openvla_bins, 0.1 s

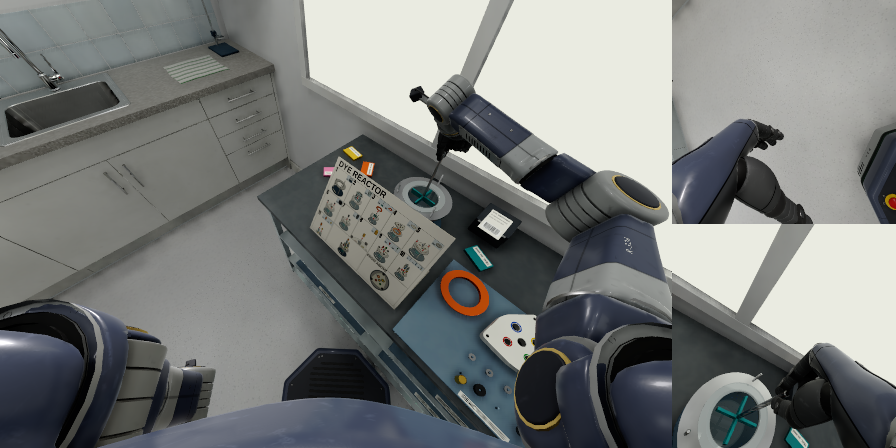R 313 -202 670, 2 53 84, 80 -52 30, 0, tips 15 36 124, 16 53 126, 6 45 65, -10 42 57, -22 41 52. L -467 603 770, 43 79 44, 71 1 -70, 96, tips 15 12 123, 21 -106 124, 4 -106 125, -13 -107 122, -28 -104 102. Base. Camera 1550, 0 -57 -82

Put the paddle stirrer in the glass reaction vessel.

128 134 136 128 128 128 2 128 128 128 128 128 128 128 128 128 128 128 128 128 128 128 128 128 128 128 128 128 255 128 128 128 128 128 128 128 128 128 128 128 128 128 128 128 128 128 128
